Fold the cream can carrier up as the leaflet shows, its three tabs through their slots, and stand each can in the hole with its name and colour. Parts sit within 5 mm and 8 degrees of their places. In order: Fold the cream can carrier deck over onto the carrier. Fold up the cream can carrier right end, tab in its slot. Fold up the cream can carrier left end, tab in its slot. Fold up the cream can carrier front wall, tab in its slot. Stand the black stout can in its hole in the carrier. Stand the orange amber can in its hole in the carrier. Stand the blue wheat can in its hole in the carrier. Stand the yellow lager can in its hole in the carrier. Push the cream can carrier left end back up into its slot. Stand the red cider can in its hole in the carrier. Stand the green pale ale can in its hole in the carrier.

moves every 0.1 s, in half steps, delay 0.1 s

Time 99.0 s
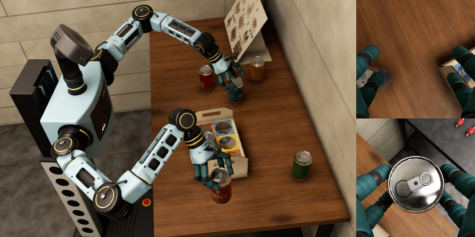C547 R508755425544581461433500426052t519467630i519535631m481534631r481466631e431742400 L534787568555581479464500407082t518549631i519451631m481451631r481549631e440735623

Ri502453478m502453477r502546479
Ri502453479m502453478r502546480
Ri502453479m502453478r502546480
Ri502453479m502453478r502546480 B500502500
Ri502453478m502453477r502546479 B501509499
Ri502453478m502453477r502546479 B503519497
Ri502453478m502453477r503546479 B504529495
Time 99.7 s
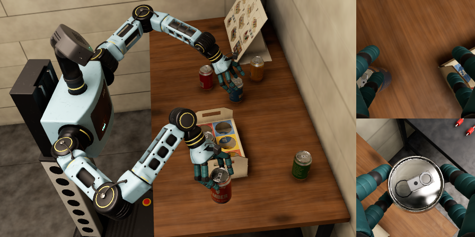C547 R508755425544581461433501426052t519467630i519535631m481534631r481466631e431742402 L534786569555581479463500407082t518549631i519451631m481451631r481549631e441735624

Ri503453479m502453478r503546480 B505538494
Ri503453479m503453478r503546480 B506546492
Ri503453478m503453477r503546479 B507553491
Ri503453478m503453477r503546479 B508558491
Ri503453478m503453477r503546479 B508562490
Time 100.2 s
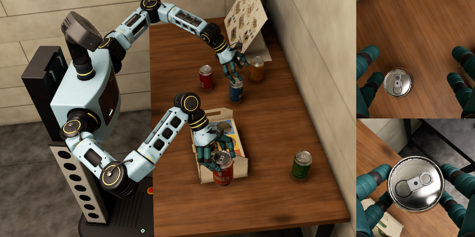C547 R511755443543581460431500428052t519467630i519535631m481534631r481466631e434742422 L541787587554581477461500408082t518549631i519451631m481451631r481549631e449735644

Ri503453479m503453478r503546480 B509564489
Ri503453479m503453478r503546480 B509564490
Ri503453478m503453477r503546479 B508563490
Ri503453478m503453477r503546479 B508560490
Ri503453478m503453477r503546479 B508556491
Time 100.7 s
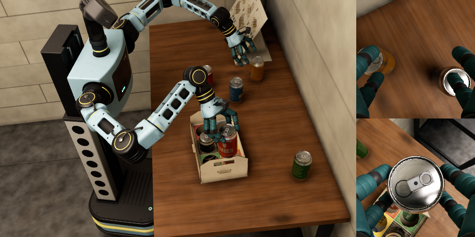C547 R517755472541581458428500431052t519467630i519535631m481534631r481466631e439742453 L553787614553581475457500409082t518549631i519451631m481451631r481549631e463735674

Ri503453478m503453477r503546479 B507550492
R496498497i503453478m503453477r503546479 B505543493
Ri503453478m503453477r503546479 B504535494
Ri503453478m503453477r503546479 B503525496
Ri503453478m503453477r503546479 B502515498
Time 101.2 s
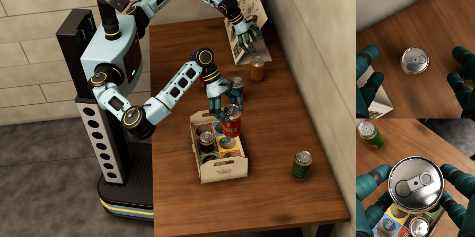C547 R523754495540581456426500433052t519466630i519535631m481534631r481466631e444742478 L563787635552581473455500411082t518549631i519451631m481451631r481549631e475735699

Ri503453478m503453477r503546479
Ri503453478m503453477r503546479
Ri503453478m503453477r503546479
Ri503453478m503453477r503546479
Ri503453478m503453477r503546479
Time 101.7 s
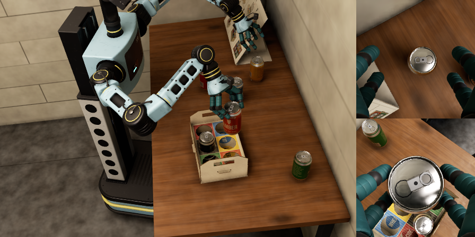C547 R523755496540581457426500433052t519466630i519535631m481534631r481466631e444742479 L563786636552581473454500411082t518549631i519451631m481451631r481549631e476735700

Ri503453478m503453477r503546479
Ri503453478m503453477r503546479
Ri503453478m503453477r503546479
Ri503453478m503453477r503546479
Ri503453478m503453477r503546479
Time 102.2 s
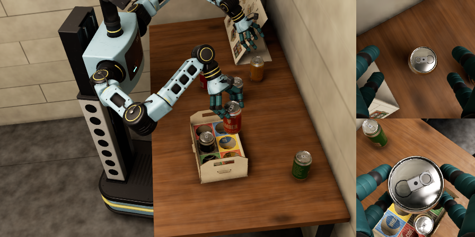C547 R523755496540581456426500433052t519466630i519535631m481534631r481466631e444742479 L564787637552581473455500411082t518549631i519451631m481451631r481549631e476735700

Ri503453478m503453477r503546479
Ri503453478m503453477r503546479
Ri503453478m503453477r503546479
Ri503453478m503453477r503546479
R496512500i503453478m503453477r503546479
R497536499i503453478m503453477r503546479
R497568499501500502500i503453478m503453477r503546479
R499598498504500503500i503453478m503453477r503546479
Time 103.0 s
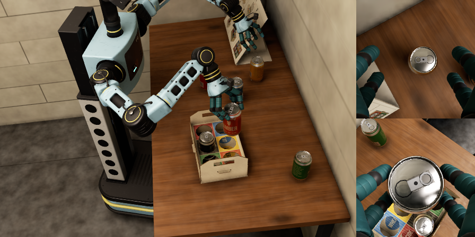C547 R523758496540581456426500433052t519466630i519535631m481534631r481466631e444742479 L564787637552581473454500411082t518549631i519451631m481451631r481549631e476735700

R497620499i503453478m503453477r503546479
R497630499504500503500i503453478m503453477r503546479
R496630500i503453478m503453477r503546479
R496626500i503453478m503453477r503546479
R496614500i503453478m503453477r503546479
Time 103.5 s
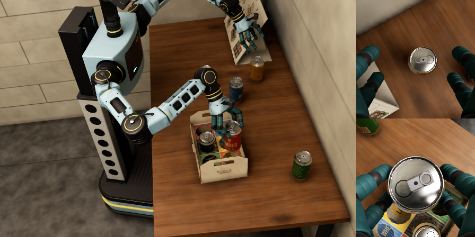C547 R524782496538582458426500433052t519466630i519535631m481534631r481466631e441751477 L564787637552581473454500411082t518549631i519451631m481451631r481549631e476735700

R496602500i503453478m503453477r503546479
R496590502i503453478m503453477r503546479
R495582503i503453478m503453477r504546479
R496576502i503453478m503453477r504546479
R496570502i504453478m503453477r504546479
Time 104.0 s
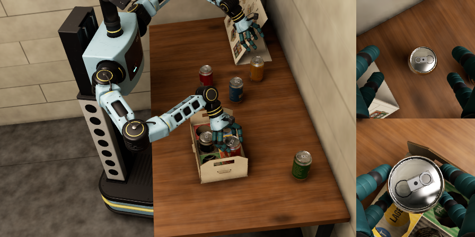C547 R523802495538582458426500433052t519466630i519535631m481534631r481466631e439758476 L564787637552581473455500411082t518549631i519451631m481451631r481549631e476735700

R496558502i504453478m503453477r504546479
R496544502t499529491i502455480m502455479r502544481
R496530500t499514497i502476494m502476494r502523494
Rt500499500i500501500m500501500r500499500
R498506501t500498500i500502500m500502500r500498500
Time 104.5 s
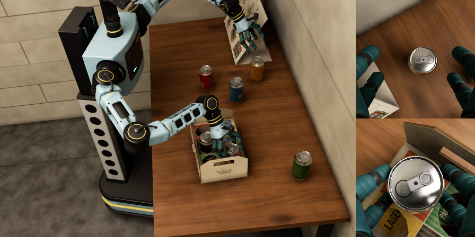C547 R523813496538582458426500433053t519466630i519535631m481534631r481466631e438763477 L564787637552581473454500411082t518549631i519451631m481451631r481549631e476735700

Rt500496500i500504500m500504500r500496500
Rt500496500i500504500m500504500r500496500
Rt500497500
R497500499i500501500
hold
hold
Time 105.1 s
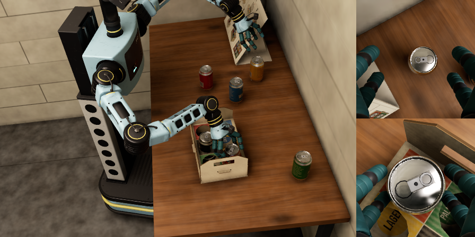C547 R523813496538582458426500433063t519461630i519540631m481539631r481460631e438763477 L564787637552581473454500411082t518549631i519451631m481451631r481549631e476735700

R497482499t500499501
R498456501m500501500
R500434518500492500500t500491501i500509500m500509500r500491500
R501422544500480500500
R505422582500462500500m500508500r500492500
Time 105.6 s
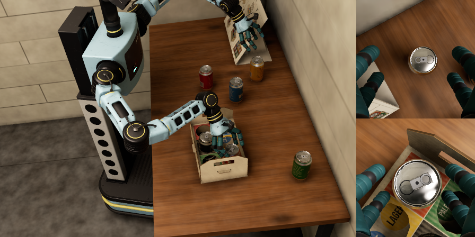C547 R523807497539582459427500431072t519455632i519543631m481543631r481457631e438761476 L564787637552581473455500411082t518549631i519451631m481451631r481549631e476735700

R508428621500446500500
R510436649500434500500
R513442663499428498500e547480528
R514446669501424497500
R513452672501424497500
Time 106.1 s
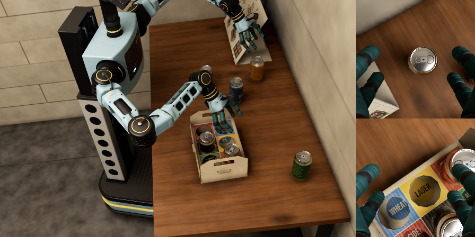C547 R526794522552582476459500409081t519451632i519549631m481549631r481451631e444758479 L564787637552581473455500411082t518549631i519451631m481451631r481549631e476735700

R514460674502422499500
R515468677501422497500
R515480677502422499500
R514488680503422496500
R514494675503424496500
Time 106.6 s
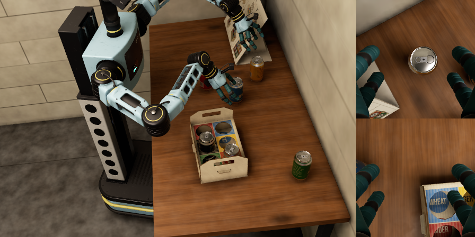C547 R529787558557582505510500400081t519451632i519549631m481549631r481451631e456755490 L564787637552581473455500411082t518549631i519451631m481451631r481549631e476735700

R513496667503428496500
R512498643503438496500
R509498614503452496500
R506500575502468499500
R502500541502482499500
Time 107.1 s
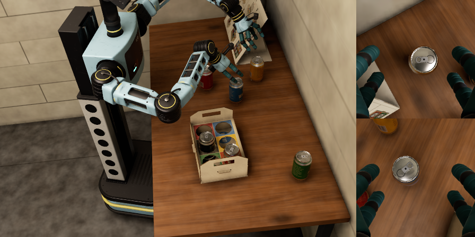C547 R532786588551581529550500414081t519451632i519549631m481549631r481451631e466755505 L564787637552581473455500411082t518549631i519451631m481451631r481549631e476735700

hold
hold
hold
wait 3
R498500496
hold
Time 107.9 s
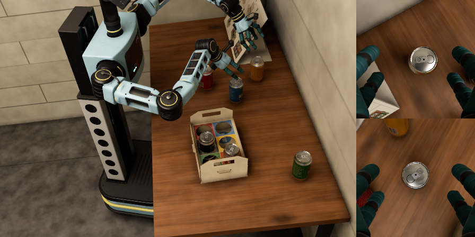C547 R532787591549581532555500416081t519451632i519549631m481549631r481451631e468756508 L564787637552581473455500411082t518549631i519451631m481451631r481549631e476735700

hold
hold
R499502498 L496502497
R504524503 L497522490
R508548507 L498548483
R514578511 L499576476
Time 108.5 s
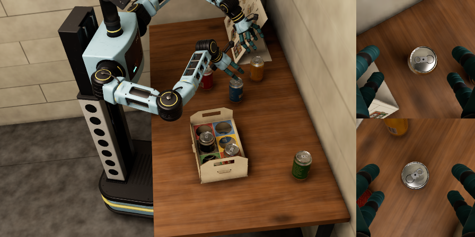C547 R532789591549581532555500416081t519451632i519549631m481549631r481451631e468756508 L564788636552581473454500411082t518549631i519451631m481451631r481549631e476735700

R517594512 L500596473500498500500
R514596511 L501596475
R512588510t499504500i500495500m500495500r500505500 L504588480t500494500i500505500m500504500r500495500
R510578506 L504576485
R507566505i500495500r500505500 L504566489t500494500m500504500
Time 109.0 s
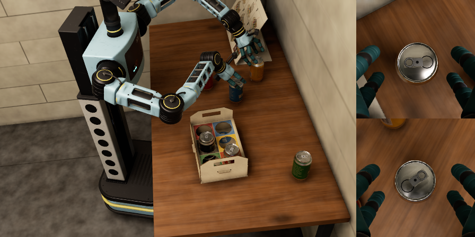C547 R536806594549581532555500416078t519453632i519547631m481547631r481453631e468763511 L565806632552581474455500411077t518546631i519453631m481452631r481547631e480740696

R504546503t500504500i500495500m500495500r500505500 L501546493t500495500i500505500m500504500r500495500e514510484
R501526502i500495500m500495500r500505500 Lt500495500i500505500m500504500r500495500
Rt500504500i500495500r500505500 Lt500495500i500505500m500504500r500495500
Rt500504500i500495500m500495500r500505500 L497502499t500495500i500505500m500504500r500495500
Rt500504500i500495500m500495500r500505500 Lt500495500i500505500m500505500r500495500
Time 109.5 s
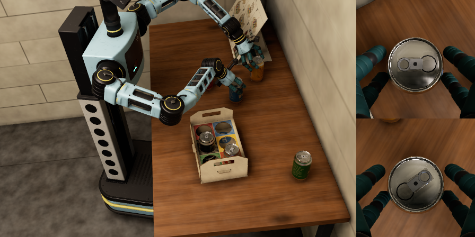C547 R537814595549581532555500416065t518458632i519540631m481541631r481460631e467767513 L565813631552581474455500411062t518538631i519460631m481458631r481540631e483742694

Rt500504500i500495500m500495500r500505500 Lt500495500i500505500r500495500
Rt500504500i500495500m500495500r500505500 Lt500500501i500505500m500505500r500495500
Rt500505500i500501500m500495500r500505500 Lt500501500i500500499m500505500r500495500
Rt500505500i500501500m500500499r500500499 Lm500505500r500495500
Rt500511498i500481497m500482497r500518497 Lt500494499i500508499m500508499r500492499
Rt500523494i500461489m500463489r500536489 Lt500481496i500528494m500526494r500473493
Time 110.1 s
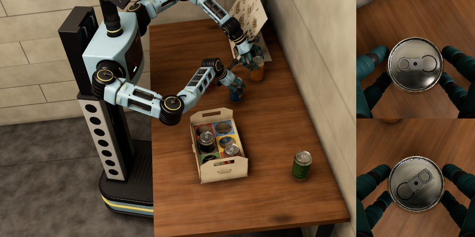C547 R537814595549581532555500416057t518465632i519538631m481537631r481464631e467767513 L565814631552581474455500411059t518537631i519462631m481463631r481535631e483742694

R498498496t500532489i500450478m500450478r500548479 Lt500470491i500544484m500543484r500457483
Lt500467489i500548479m500548479r500453478
hold
Lt500470490
Li500548479
L498498496t499470490
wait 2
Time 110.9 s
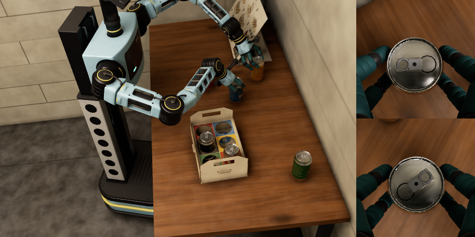C547 R537814595549581532555500416051t519467631i519535631m481534631r481467631e467767513 L565814631552581474455500411051t520533630i519465631m481465631r481533631e483742693

L498498496
hold
hold
R499474498
R500446496502498499500 L498494496
R507414479502494499500 L496472497
